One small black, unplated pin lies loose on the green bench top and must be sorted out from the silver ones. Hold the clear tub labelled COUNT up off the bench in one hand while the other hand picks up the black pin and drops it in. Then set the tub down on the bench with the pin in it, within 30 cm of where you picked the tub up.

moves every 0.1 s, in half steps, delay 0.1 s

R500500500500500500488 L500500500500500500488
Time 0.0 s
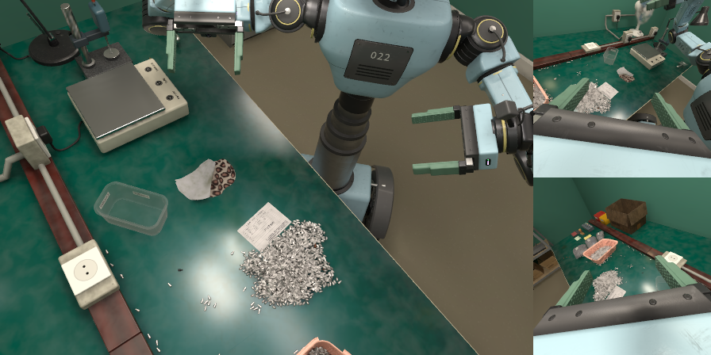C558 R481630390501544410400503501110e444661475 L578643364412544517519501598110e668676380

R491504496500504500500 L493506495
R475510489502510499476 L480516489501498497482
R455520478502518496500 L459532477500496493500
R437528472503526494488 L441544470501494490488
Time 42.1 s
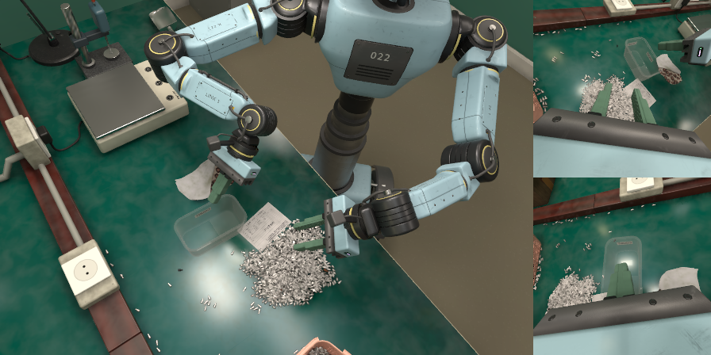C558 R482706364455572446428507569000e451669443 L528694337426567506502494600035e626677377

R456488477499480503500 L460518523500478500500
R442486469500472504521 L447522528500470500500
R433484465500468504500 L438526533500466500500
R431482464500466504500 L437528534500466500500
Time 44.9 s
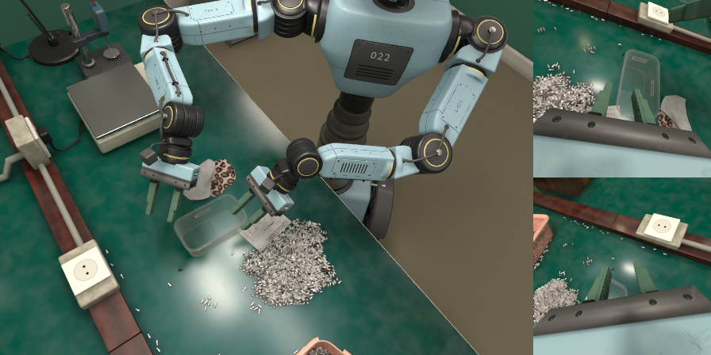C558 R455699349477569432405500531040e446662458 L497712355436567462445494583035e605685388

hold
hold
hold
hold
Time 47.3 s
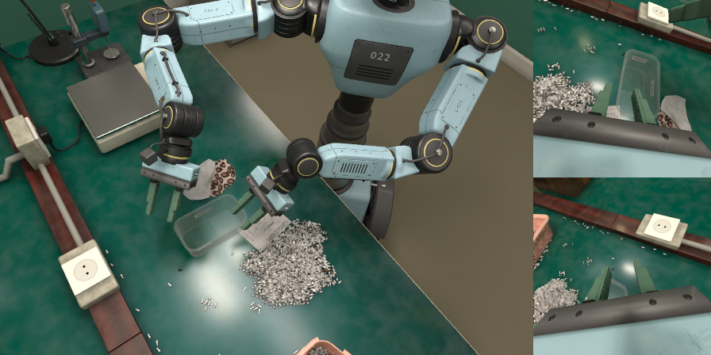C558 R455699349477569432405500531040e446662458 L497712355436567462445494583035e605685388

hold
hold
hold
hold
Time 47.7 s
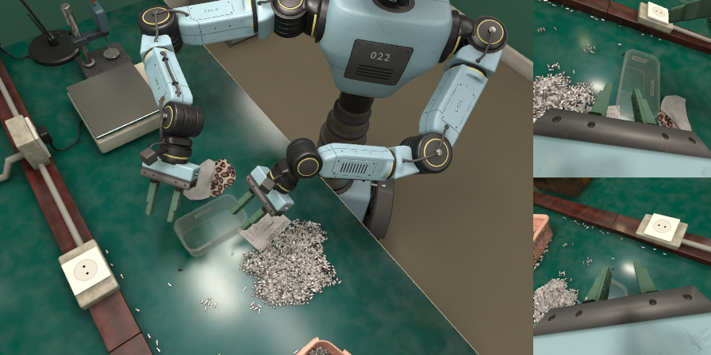C558 R455698349477569432405500531040e446662458 L497712355436567462445494583035e605685388

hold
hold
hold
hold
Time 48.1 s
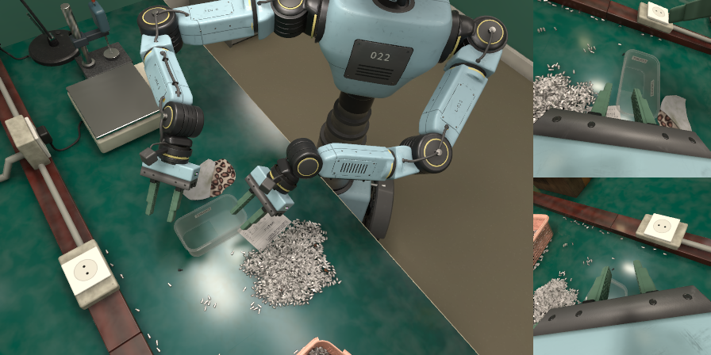C558 R455699349477569432405500531040e446662458 L497712355436567462445494583035e605685388

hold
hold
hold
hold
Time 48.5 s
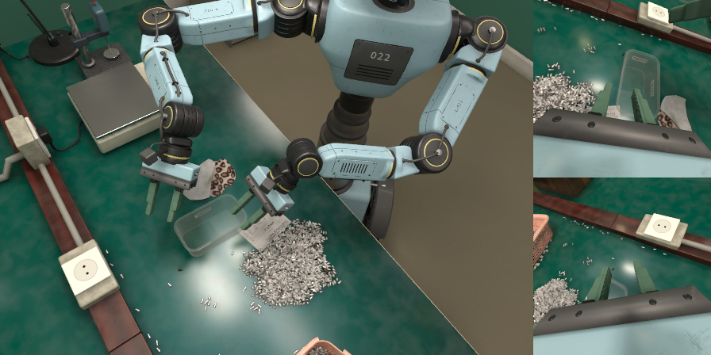C558 R455699349477569432405500531040e446662458 L497712355436567462445494583035e605685388

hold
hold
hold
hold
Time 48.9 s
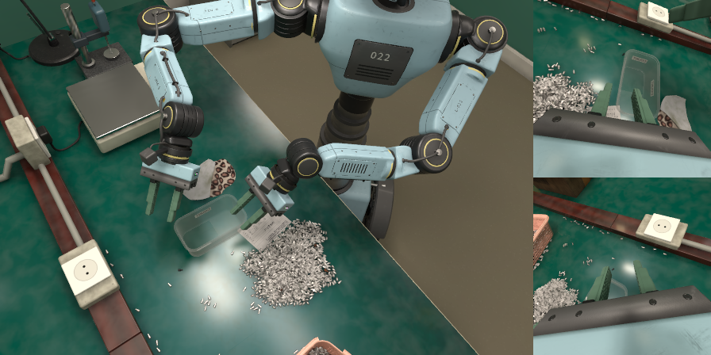C558 R455699349477569432405500531040e446662458 L497712355436567462445494583035e605685388

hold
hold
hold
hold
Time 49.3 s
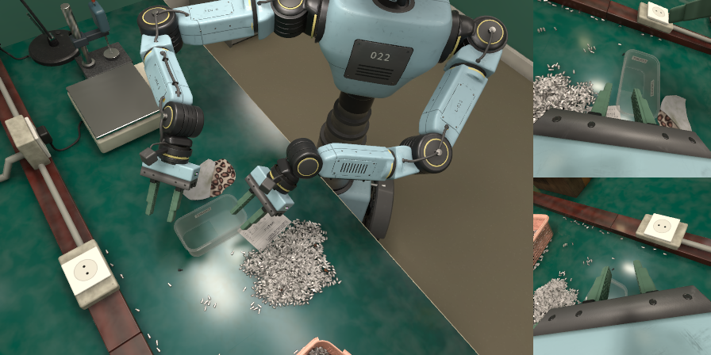C558 R455699349477569432405500531040e446662458 L497712355436567462445494583035e605685388

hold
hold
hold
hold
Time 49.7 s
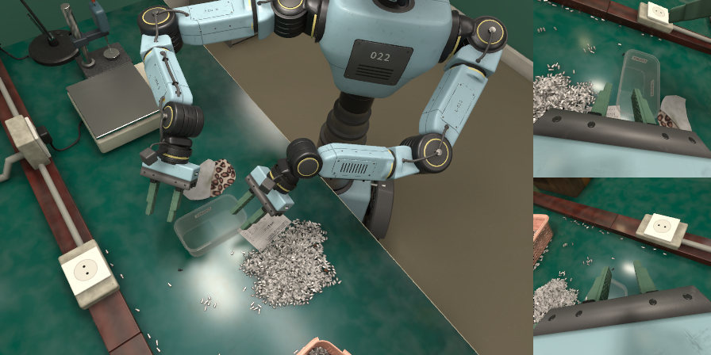C558 R455699349477569432405500531040e446662458 L497712355436567462445494583035e605685388

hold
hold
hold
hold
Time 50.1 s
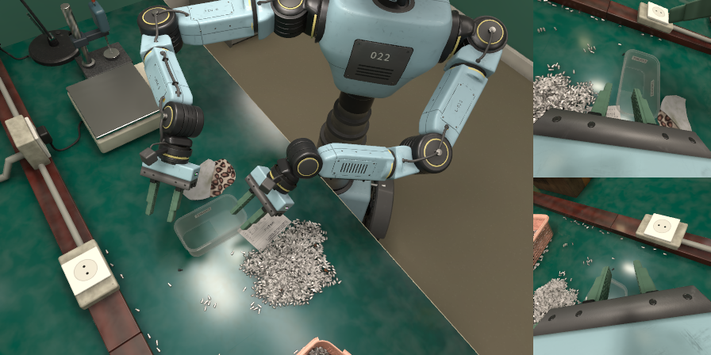C558 R455698349477569432405500531040e446662458 L497712355436567462445494583035e605685388

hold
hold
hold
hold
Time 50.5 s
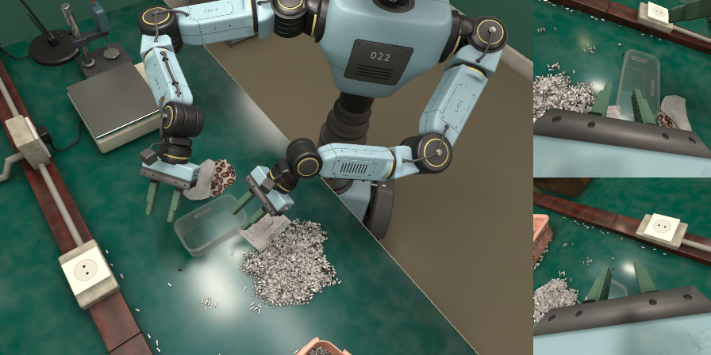C558 R455698349477569432405500531040e446662458 L497712355436567462445494583035e605685388

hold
L500502500500500500494
L495510496
L491522492
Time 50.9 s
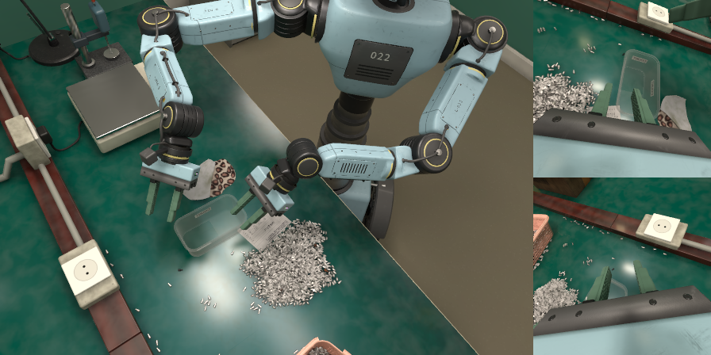C558 R455698349477569432405500531040e446662458 L496713355436567462445494583029e605685388

L485532490
L483536491e483498510
L484530493e485492506
L489522493e489492504
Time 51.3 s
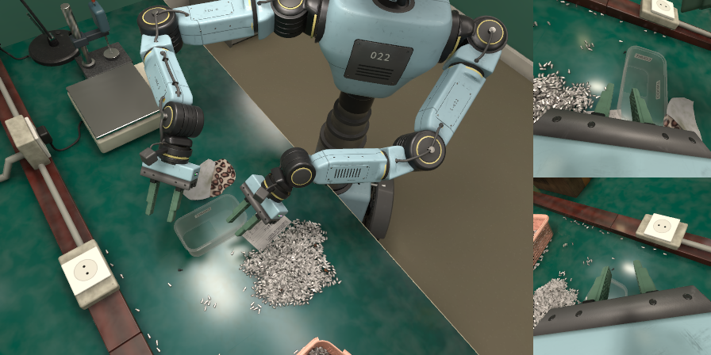C558 R455698349477569432405500531040e446662458 L494719353436567462445494583029e602685390

L490520494e488496507
L492518493
hold
hold
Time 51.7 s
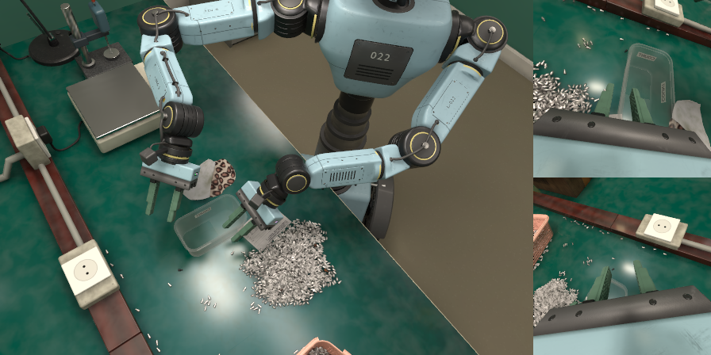C558 R455698349477569432405500531040e446662458 L491723352436567462445494583029e599684392

L500500500
L500500500500500500470
L500500500
hold
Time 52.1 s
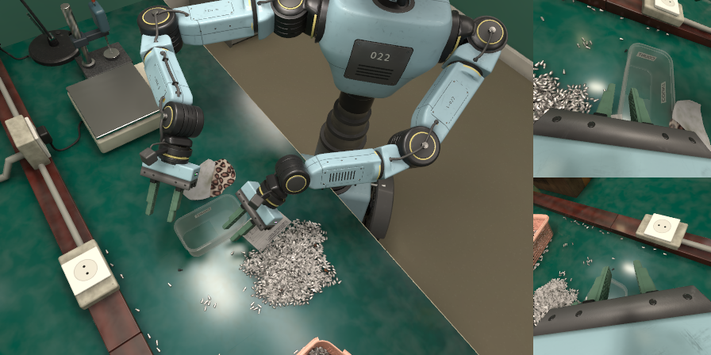C558 R455699349477569432405500531040e446662458 L491723352436567462445494583011e599684392

hold
hold
hold
L502492499
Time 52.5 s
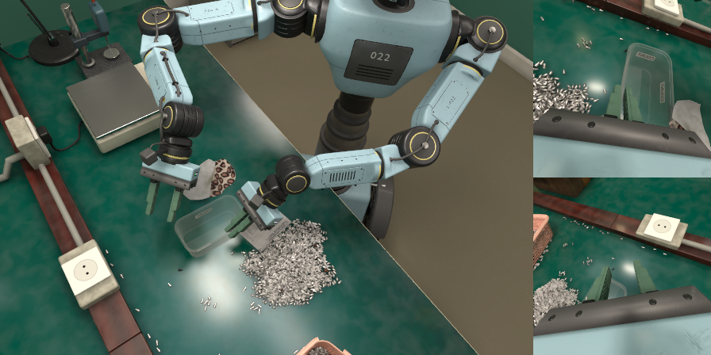C558 R455699349477569432405500531040e446662458 L491723352436567463445494583007e599684392

L504478500
L509456499500502500500
L518436499
L540432497500506500500
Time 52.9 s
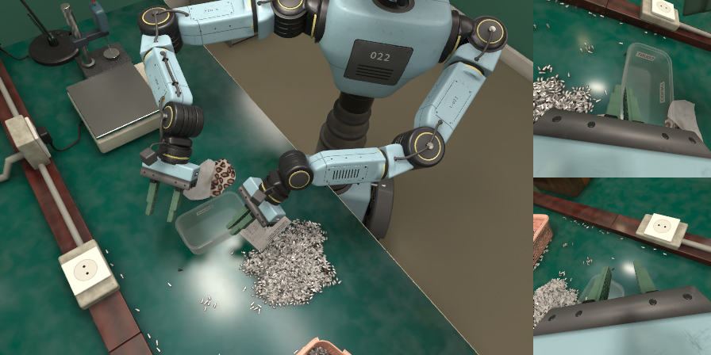C558 R455699349478569432405500531040e446662458 L494715351436567463445494584006e602681388

L563440498501512502500
R504506495500498500500 L583460496501518502500
R510520490500496500500 L592482495500520500500
R517540478500492500500 L592496495500520500500
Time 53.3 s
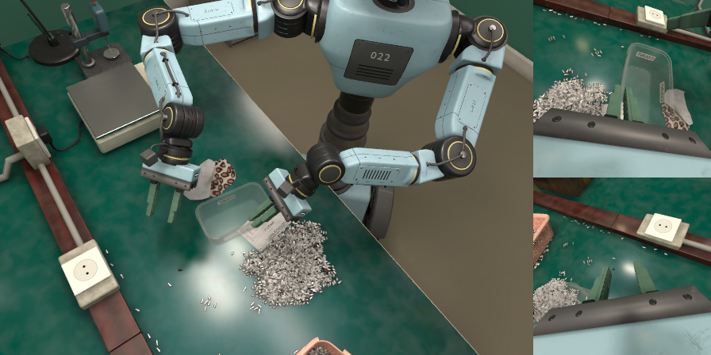C558 R456700348479569431404500530040e446663457 L510705351432567470455494589006e621681380

R523556468500490500500 L589500497500520500500
R527570459497488499500 L575500498500518500500
R526582457497488499500 L555502498500512500500
R521584460500490500500 L531504498502508499500
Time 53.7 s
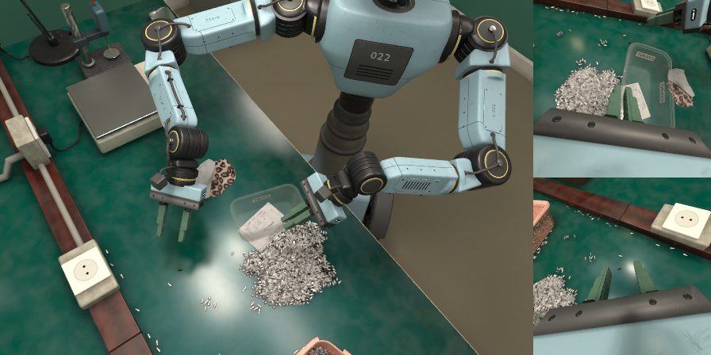C558 R461715340485569429402500521040e449669450 L526705350429567479467494594006e637682377

R513576467500492500500
R508560474 L502500499
R504546484498498501500
R503526489500498500500
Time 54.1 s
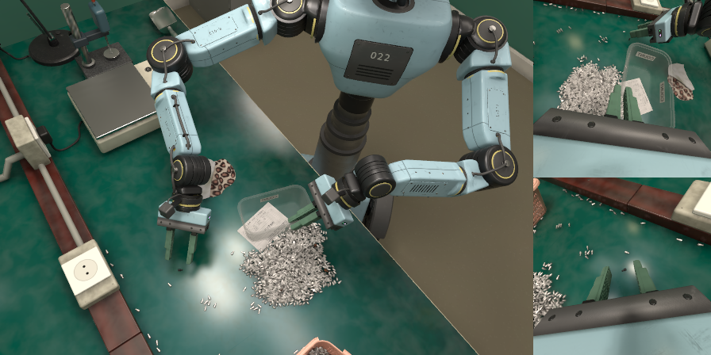C558 R464729334487569428402500518040e452675444 L528706350429567480468494595006e639682377

R501510497
R500500500
hold
hold
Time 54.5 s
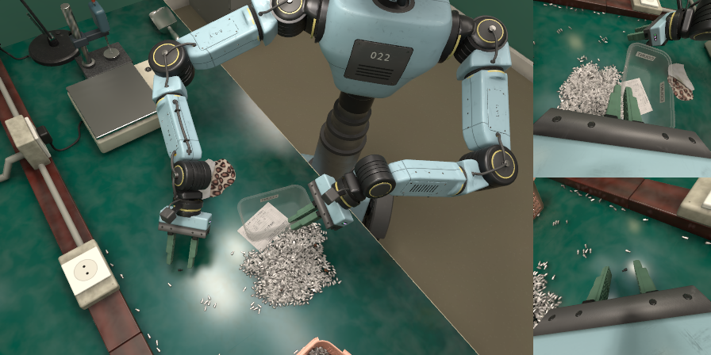C558 R464730334488569429401500517040e453676444 L528706350429567480468494595006e639682377

hold
hold
hold
hold
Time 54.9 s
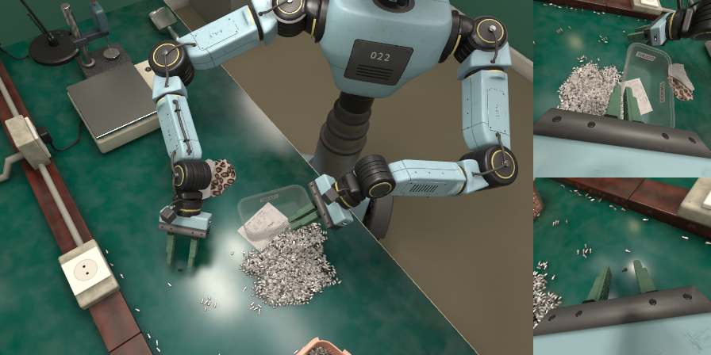C558 R464730334488569429401500517040e453676444 L528706350429567480468494595006e639682377

hold
hold
hold
hold
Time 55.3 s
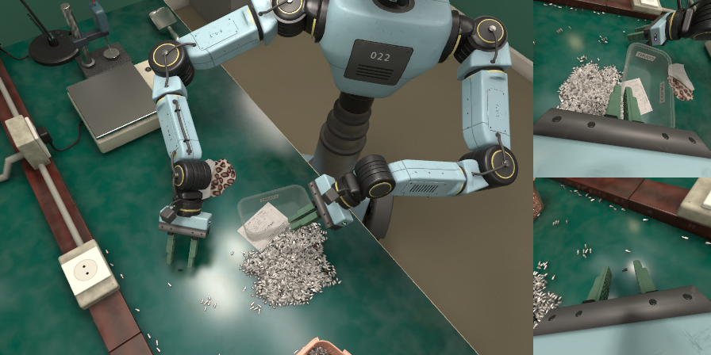C558 R464730334488569429401500517040e453676444 L528706350429567480468494595006e639682377

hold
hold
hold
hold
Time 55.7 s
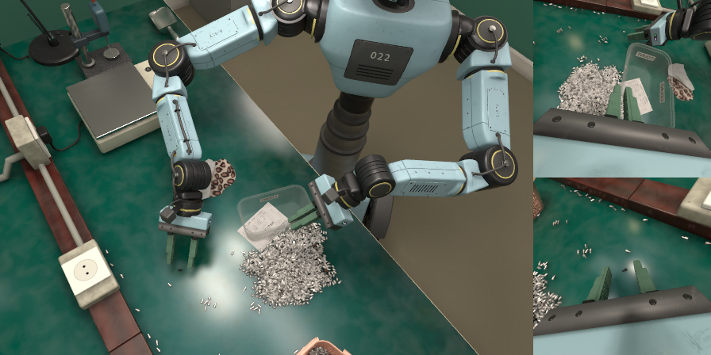C558 R464730334488569429401500517040e453676444 L528706350429567480468494595006e639682377

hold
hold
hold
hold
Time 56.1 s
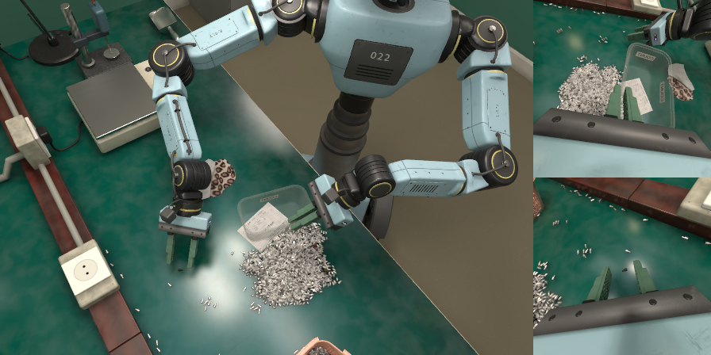C558 R464730334488569429401500517040e453676444 L528706350429567480468494595006e639682377

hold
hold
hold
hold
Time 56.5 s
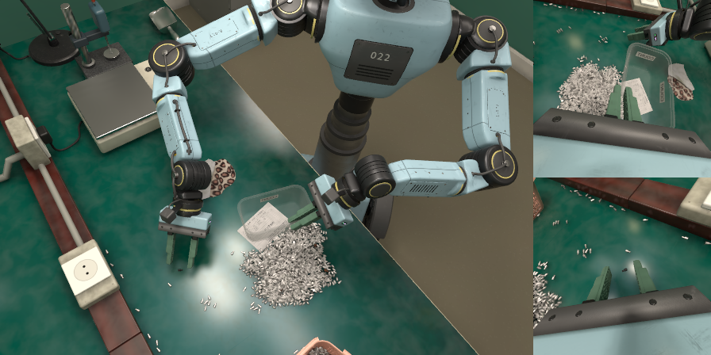C558 R464730334488569429401500517040e453676444 L528706350429567480468494595006e639682377

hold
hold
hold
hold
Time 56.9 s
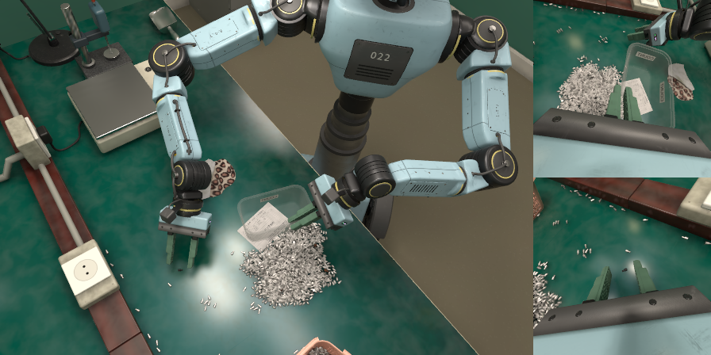C558 R464730334488569429401500517040e453676444 L528706350429567480468494595006e639682377

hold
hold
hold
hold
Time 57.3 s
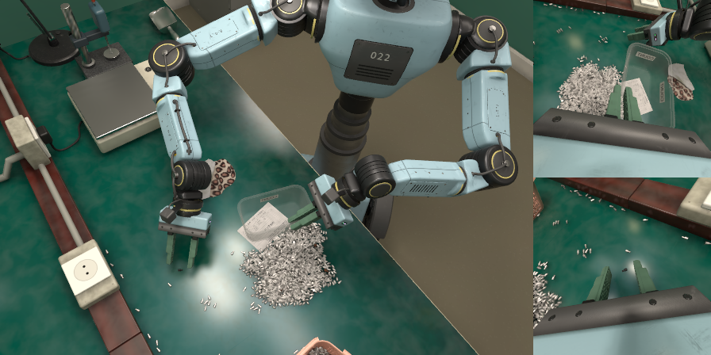C558 R464730334488569429401500517040e453676444 L528706350429567480468494595006e639682377

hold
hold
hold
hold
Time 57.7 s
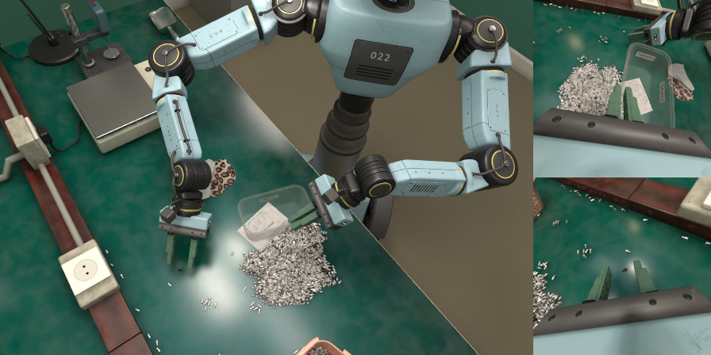C558 R464730334488569429401500517040e453676444 L528706350429567480468494595006e639682377

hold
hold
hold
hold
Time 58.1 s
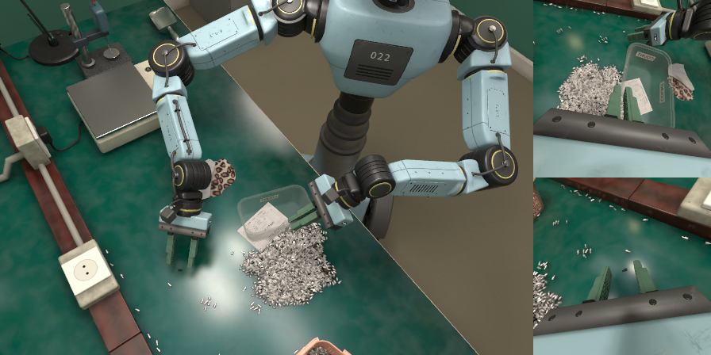C558 R464730334488569429401500517040e453676444 L528706350429567480468494595006e639682377

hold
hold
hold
R500500500500500500482
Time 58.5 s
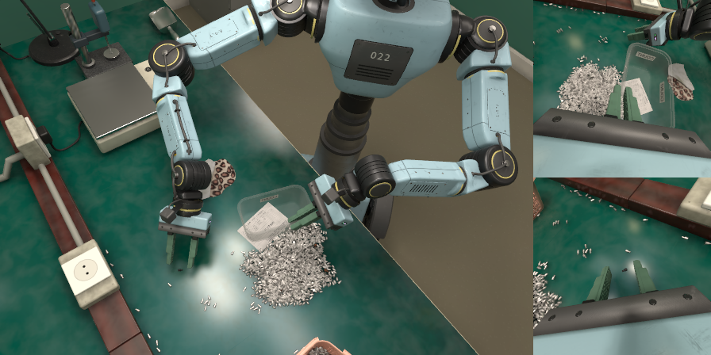C558 R464730334488569429401500517040e453676444 L528706350429567480468494595006e639682377

R499502498
R497504495498500501500
R494508494
R495508496
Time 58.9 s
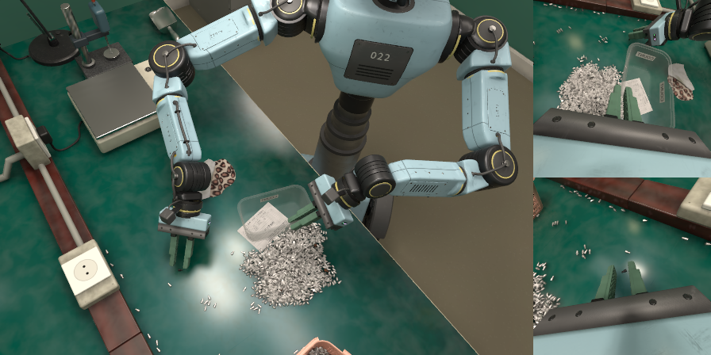C558 R463731333488568428401500517022e453676443 L528706350429567480468494595006e639682377

R497508495
R497508495
R498510497
R499510498
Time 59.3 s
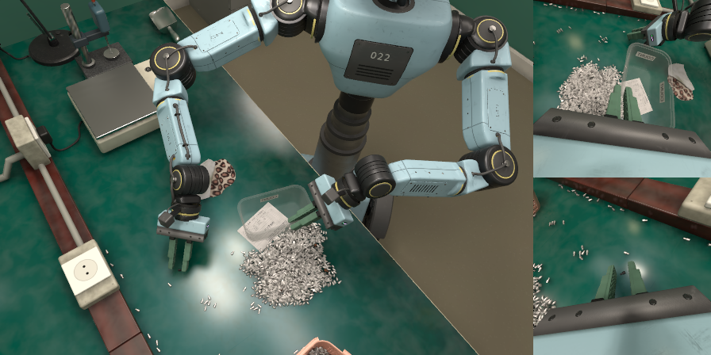C558 R462733332488568428401500517022e454677442 L528706350429567480468494595006e639682377

R499510498
R501508497
R501506497
R501506497
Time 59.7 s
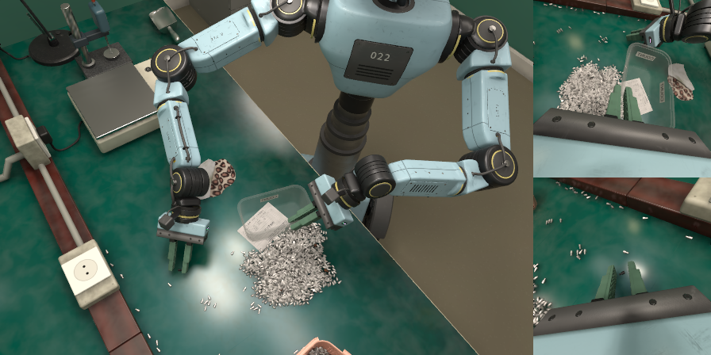C558 R462735331488568428401500517022e454678442 L528706350429567480468494595006e639682377

R501508497
R501508497
R499506498
R499506498
